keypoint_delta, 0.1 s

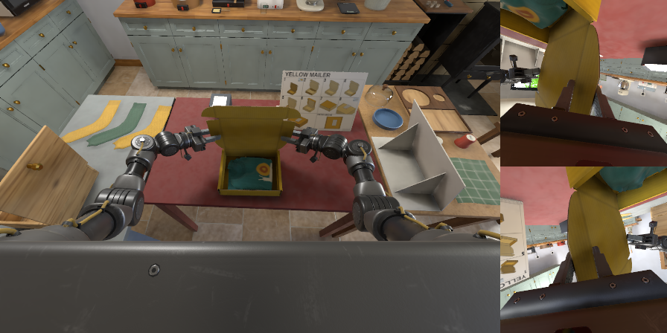R 160 639 527, -77 34 55, -58 0 -81, 34. L -152 639 534, 79 34 52, -55 0 84, 34. Base. Head 0 60. Camera 824, 0 87 50, 100 0 0

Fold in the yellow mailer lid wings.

R493501491503499502505499511 L505500491497501502495501511 B500500500 E500500
